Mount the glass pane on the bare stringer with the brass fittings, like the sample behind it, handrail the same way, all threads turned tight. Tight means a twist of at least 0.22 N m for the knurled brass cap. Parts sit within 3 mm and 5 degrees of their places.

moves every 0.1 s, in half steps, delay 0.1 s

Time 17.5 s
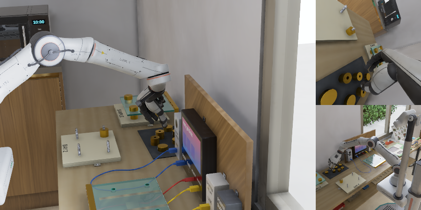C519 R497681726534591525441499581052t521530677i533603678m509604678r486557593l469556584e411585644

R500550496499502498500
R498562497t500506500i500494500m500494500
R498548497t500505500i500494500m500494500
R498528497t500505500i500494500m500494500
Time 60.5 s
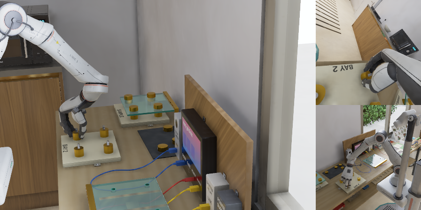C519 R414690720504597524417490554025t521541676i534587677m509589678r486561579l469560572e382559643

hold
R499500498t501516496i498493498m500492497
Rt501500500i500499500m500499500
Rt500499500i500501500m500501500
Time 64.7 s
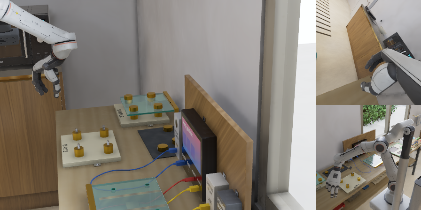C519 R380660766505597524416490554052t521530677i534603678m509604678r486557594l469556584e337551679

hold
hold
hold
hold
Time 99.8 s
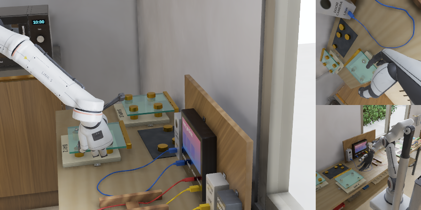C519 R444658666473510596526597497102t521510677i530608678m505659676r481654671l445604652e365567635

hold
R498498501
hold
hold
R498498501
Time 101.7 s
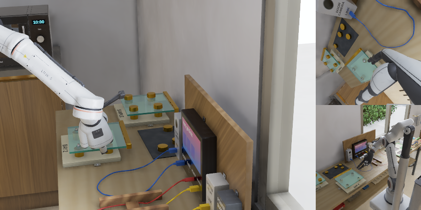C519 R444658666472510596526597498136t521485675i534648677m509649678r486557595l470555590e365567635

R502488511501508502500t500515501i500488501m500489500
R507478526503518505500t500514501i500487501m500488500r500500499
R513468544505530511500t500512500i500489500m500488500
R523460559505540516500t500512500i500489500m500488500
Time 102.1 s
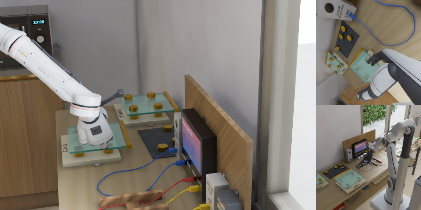C519 R447653672485506599521598497112t521501677i533633678m509636678r486557594l469556585e361563638

R530458571507548519500t500512500i500490500m500488500
R536462577511552521500t500512500i500489500m500488500
R540466576512554523500t500511500i500490500m500488500
R542472571513552525500t500509500i500489500m500488500
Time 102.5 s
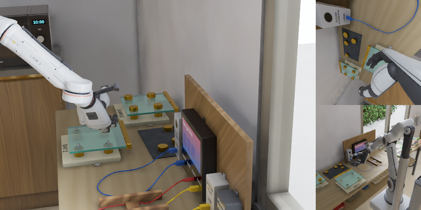C519 R457645688523500597504600499082t521516677i533619678m508620678r486557594l469555585e352555647

R543474570516550525500t500509500i500489500m500488500
R545480569519550526500t500509500i500489500m500489500
R547484565520548528500t501506499i500497499m500496499r500500499l501500499
R547488560521548527500t500498500i500498500m501499500r500501500l501500500
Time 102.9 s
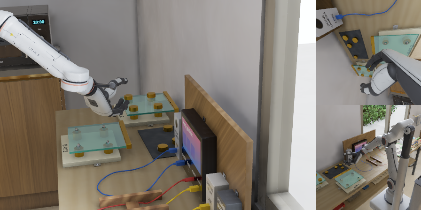C519 R469640702557496582486598515059t521527677i533607678m508607678r486557594l469555584e347552654

R547490556523548526500t500501500i500498500m501498500r500501500
R545492554524546527500t500509499i500493499m500494499r500500499l500500499
R545492550524546527500t500501500i500498500m500498500r500499500l500500501
R543494546526546526500t500504500i500498500m500498500l501500500
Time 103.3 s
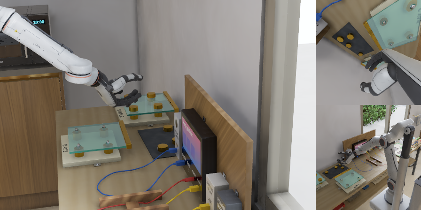C519 R481639713583498556477589538051t522531676i533603677m509603677r486557593l470556584e346552660

R542496545528544525500t500497501i500502501m500502501r500500501l500500501
R539498539529544524500
R538498535528544523500t500498500
R535500533528544523500
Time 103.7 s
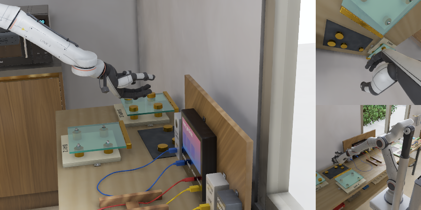C519 R490639720597506525479574564055t521529677i533604678m509605678r486557594l469555585e349553666

R532500529531542523500
R530502526533542522500
R531502523533542519500
R527506521533542519500
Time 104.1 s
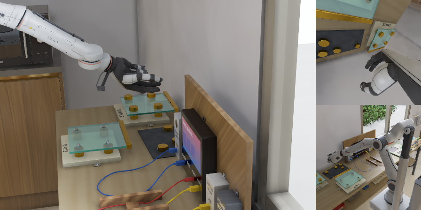C519 R498641725598520496492554584055t521528677i533605678m509605678r486557594l469555585e353556672

R525504517533542519500
R524504516532540518500
R520506513529538517500
R521506511531538516500
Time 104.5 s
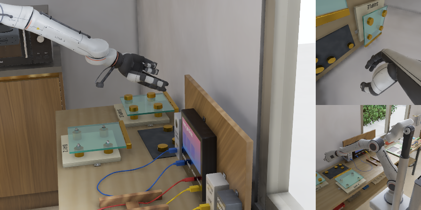C519 R502644727588539473514532594055t521528677i533605678m509605678r486557594l469555585e357560677

R521506511533538515500
R520508509533540515500
R518510510533540515500
R517510508535540514500
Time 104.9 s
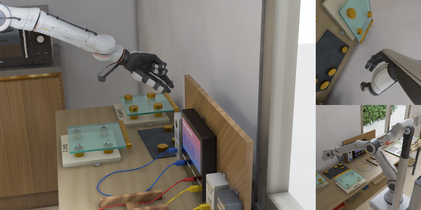C519 R505648729572558461540513591055t521528677i533605678m509605678r486557594l469555585e362565681

R516512507535542514500
R514514508533542515500
R514516510532540513500
R512518511533540512500
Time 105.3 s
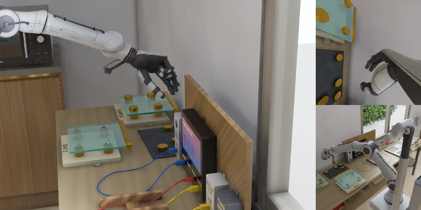C519 R507653731550576458566498575055t521528677i533605678m509605678r486557594l469555585e367571686

R509520511533540512500
R507522512535540514500
R508524514535540514500
R508524516532540513500
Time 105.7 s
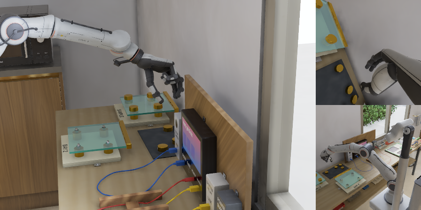C519 R508659735528590468587490549055t521528677i533605678m509605678r486557594l469555585e373579689

R505528520533540515500
R502530522533540515500
R502534522533540515500
R500538526530538514500
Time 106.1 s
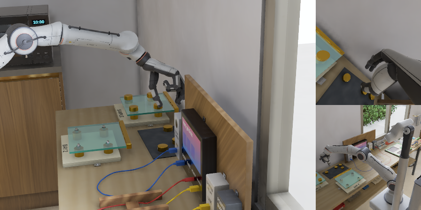C519 R508667741509599487598493517055t521528677i533605678m509605678r486557594l469555585e379589692

R499548524526532512500
R497556521520524509500
R496560509510512505500
R498550501
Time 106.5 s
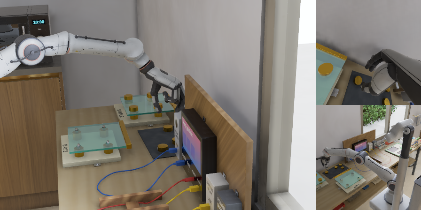C519 R507679747500600500600500499055t521528677i533605678m509605678r486557594l469555585e383598694

R498526497
hold
hold
hold
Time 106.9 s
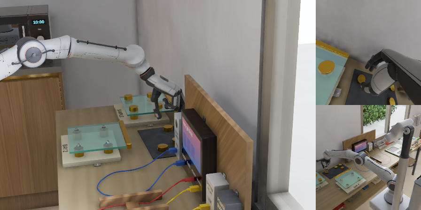C519 R507682747500600501600500499055t521528677i533605678m509605678r486557594l469555585e383599694

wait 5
R499496494
hold
hold
hold
R496524498t500505500i500494500m500495500
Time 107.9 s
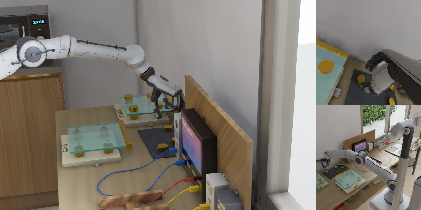C519 R507682746500600501600500499055t521528677i533605678m509605678r486557594l469555585e383599694

R494550499498500501500
R494560499t500505500i500494500m500494500
R497550499t500504500i500493500m500494500
R498526497t500504500i500494500m500495500
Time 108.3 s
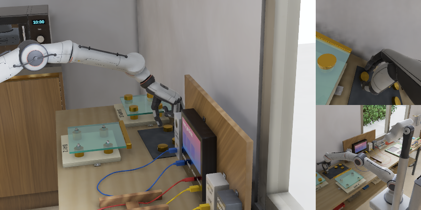C519 R507693746499600500600501499043t522534677i533597679m509598678r486557594l469555585e385603695

R498508497t500504500i500493500m500494500
Rt500504500i500493500m500494500
Rt500499500i500493500m500494500
Ri500498499m500494500
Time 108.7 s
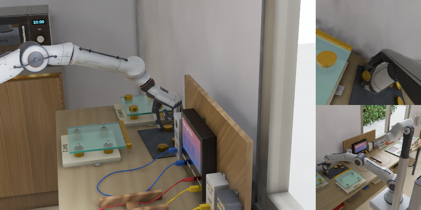C519 R507694746500600500600500499034t522535677i534591679m509591678r486557594l469555585e385604695

Rm500494500
Rt500503500i500495499m500499500
Rt501516497i499489498m500495497r500500498l501500498
Rt502528493i498484496m499490495r500500496l501501496
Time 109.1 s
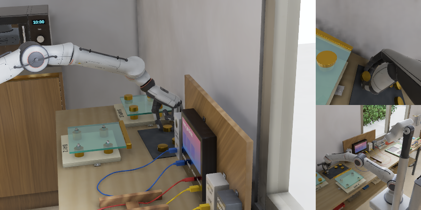C519 R507695746500600500600500499032t522535677i534589679m509588678r486557594l469555585e385604695

Rt503536489i497481494m499485493r500500496
Rr500500496l501501496
Ri496479493m500485493r500500496l501501496
R497498499t504534489r500500496
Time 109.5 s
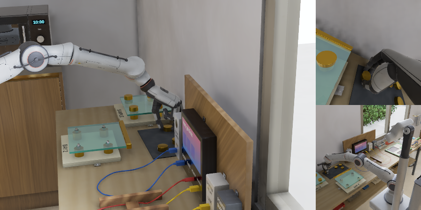C519 R507695746500600500600500499029t521537676i535589679m509587677r486557588l470557579e385604695

Rr500501496l500501497
R497494499m499485494r500501496l500501497
R499470498
R499438498r499501496l500501497
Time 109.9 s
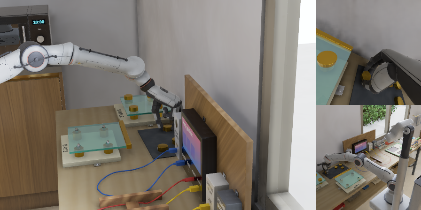C519 R507693746499600500600501499029t521537676i534588679m509587678r486558583l470558575e384603695

R498408497
R490400495
R464416487r500502498l500501498
R436440481
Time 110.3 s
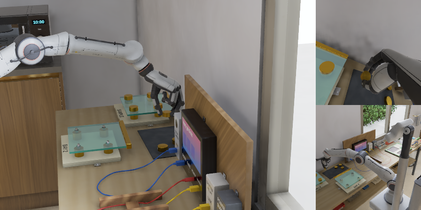C519 R504674745500600500600500499029t521537676i534588679m509587678r486559580l469559573e380591693

R418464478500498500500
R407482475r499502499
R399496471
R390498467
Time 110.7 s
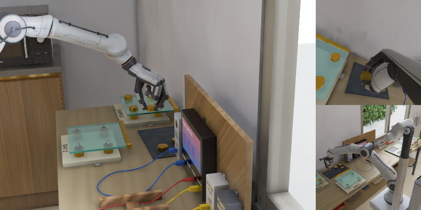C519 R485670740501600500600499500029t521537676i534588679m509587678r486561579l469560572e365570687

R381498464
R373498463499498503500
R375498465
R375500465
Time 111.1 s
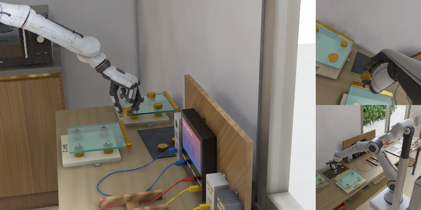C519 R459670733502600501600498501029t521537676i534588679m509587678r485561579l469560572e347555680

R376500464
R377500466498498504500
R376500464
R377500466t505534489
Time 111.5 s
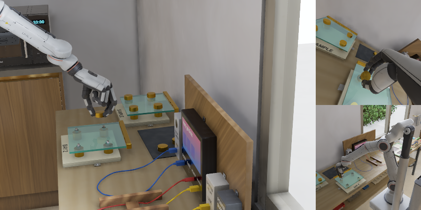C519 R432670725502600500600498501029t521537676i534588679m509587678r485561579l469560572e329547670

R388504468
R422520478
R459534488
R485528495499498506500
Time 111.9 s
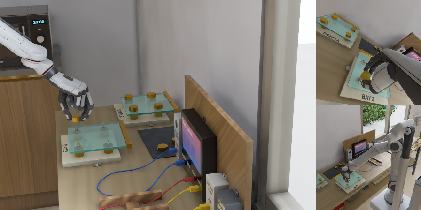C519 R415673720501600500600499501029t522537676i534588679m509587678r485561579l469560572e319544664

hold
hold
R499496498500500500500
hold
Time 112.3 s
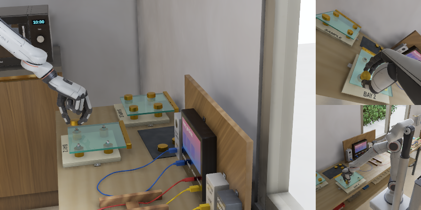C519 R414675720500600500600500502029t522537676i535588679m509587678r485561579l469560572e319544665

hold
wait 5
R500500500
hold
hold
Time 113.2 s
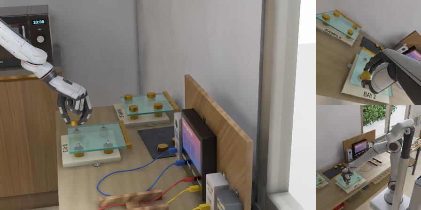C519 R414675721500600499600500502029t522537676i535588679m509587678r485561579l469560572e320545665

hold
R502510499
R502522499
R502526499
R501518497
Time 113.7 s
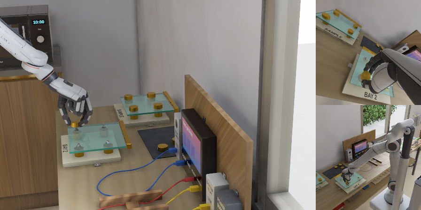C519 R415679721500600499600500502029t522537676i535588679m509587678r485561579l469560572e322545667

R501508497502506499500
R500500496502516499500
R499500494500528500500
R497500495498536501500t504535489i496479493m500487495
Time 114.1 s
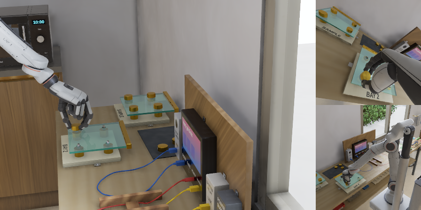C519 R415680721500600501600500494029t522537677i535588679m509586677r485561579l469560572e324546669

R494500499498544501500
R496500500498548501500
R499500503498548501500
R503500501498548501500
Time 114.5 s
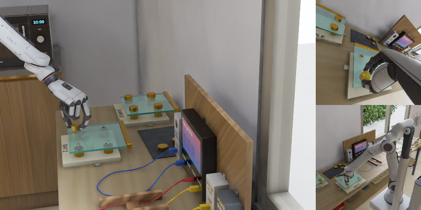C519 R415680721500600500592500461029t522537677i535588679m509587678r485561579l469560572e328547675

R502500499500548500500
R500500496500550500500
R498500497499550503500
R499500498499548503500
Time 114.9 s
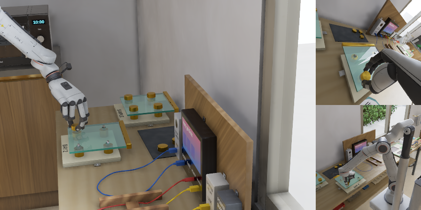C519 R414680720501600500571500430029t521537677i535588679m509587678r485561579l469560572e333551682

R499500498501542502500
R499500498501536502500
R499500498499524503500
R499498498498512501500
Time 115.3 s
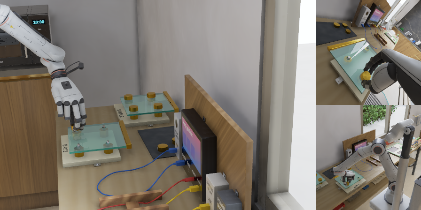C519 R414681720500600500547500412029t521537677i535588679m509587678r485561579l469560572e338554687

R499496498500506500500
R499492498
R501488497
R501486497t506535489m499485493
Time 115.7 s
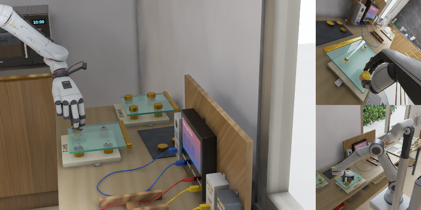C519 R414680720500600500544500410029t521537677i535588679m509587678r485561579l469560572e338554687

hold
hold
R499494498t504527492i497483494m499489495
R499498498t501509498i499494498m500496498
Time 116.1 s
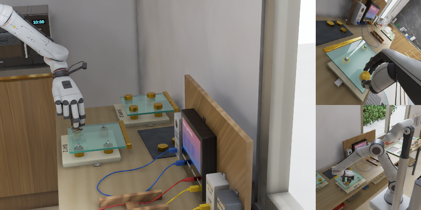C519 R414680720500600500544500410029t522537677i535588679m509587678r485561579l469560572e338554687

Rt500499500i500501500m500501500
R501496497500502500500t500499500i500501500m501502500
R501498494500510500500t500499500i500502500m500502500
R501500490500522500500t500499500i500502500m500502500
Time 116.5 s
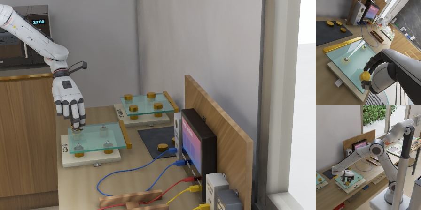C519 R414680720500600500541500409035t521534677i535590679m509590679r485561579l469560572e339554688

R500500486500532500500t501497500i499507500m500507500r500499502l500499502
R506500482500534500500t501493499i499512499m500512499l501496504
R524502478500522500500t502491499i499514499m500514499r500499507l500498506
R540502473i500509499r501496507l501498508
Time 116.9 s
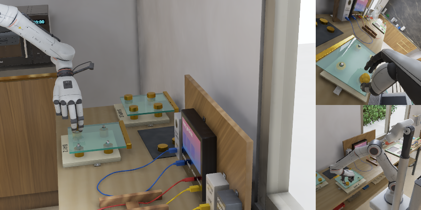C519 R417680717500600500522500402059t520521677i534602678m509601678r486560582l469557575e343557689

R532502461i500504500r500498509l501499507
R513502449t501503499r500501505l501500504
R486500447t499507499r500501505l501500502
R463500455t495510499r500500503l501500502
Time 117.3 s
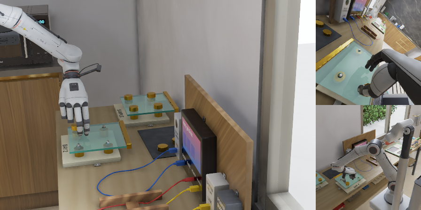C519 R422680709500600501521501402067t531517676i534606678m509606678r486559591l469557582e344556686

R444502478t490509500
R438504503t488503501r500499501l500499502
R452502532t484492502l500499501
R475504551t487485502
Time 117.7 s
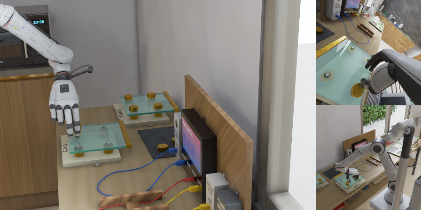C519 R412680708501600500520500402044t521540674i534606678m509606678r486557593l469555585e339553684

R508504554t492480502
R533504541t499483502
R546502516t504490501
R548502489t505496501
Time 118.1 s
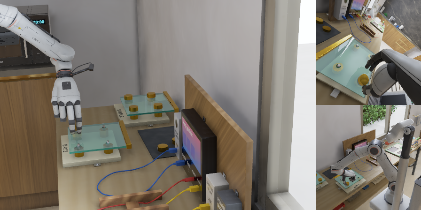C519 R417681717500600499521499402066t514518677i534606678m509606678r486557593l469555585e344557690

R533500465t506503500
R513498449t506507500
R486498447t504513500
R461500453t499516499
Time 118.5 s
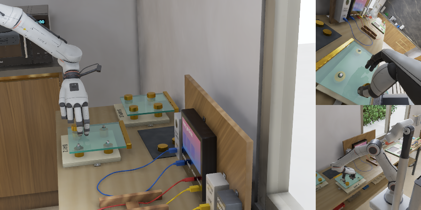C519 R422680709500600500521500402070t531515677i534606678m509606678r486557593l469555585e344556686

R444502478t491515499
R437502501t489511499
R450502529t486498501
R474504549t485488501
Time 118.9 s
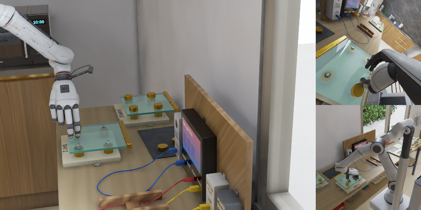C519 R412680708501600500520500402041t525543674i534606678m509606678r486557593l469555585e339553684

R508502554t489481502
R533504545t495477503
R548502520t503484502
R550502490t507492501
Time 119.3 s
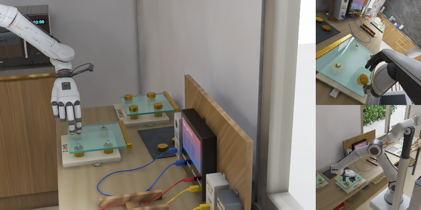C519 R417681717500600499521499402065t511519676i534606678m509606678r486557593l469555585e344557690

R534500464t508498501
R513500449t508504501
R486498447t506511500
R463500455t500516500
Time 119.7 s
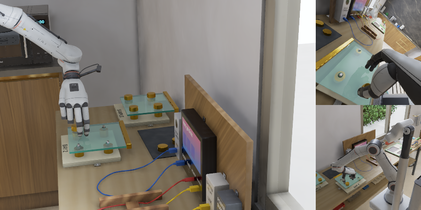C519 R421681709500600501521501402076t530508677i534606678m509606678r486557593l469555585e345556686

R445502476t492519499
R436504500t489514499
R446504527t481504500
R470504550t482489502
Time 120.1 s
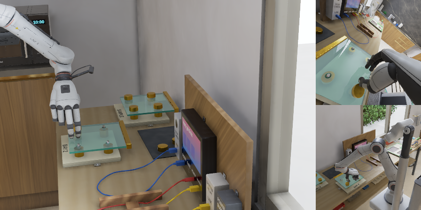C519 R412680708501600500519500402039t528545673i534606678m509606678r486557593l469555585e340553684

R506504555t484480503
R531504546t492476503
R548502520t501481502
R550502490t505490501
